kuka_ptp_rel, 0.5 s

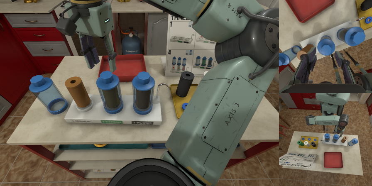R joints 32 118 -55 107 -50 110 -77, 520 193 250, 0 1 -100, -20 -98 -1, 56. Torso joints 604. Base. Head 13 48. Camera 233 17 472, 65 15 -74, 22 -98 0

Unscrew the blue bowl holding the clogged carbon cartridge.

PTP_REL {A1 0.82, A2 -0.85, A3 -0.17, A4 1.62, A5 -0.46, A6 -0.77, A7 0.76}
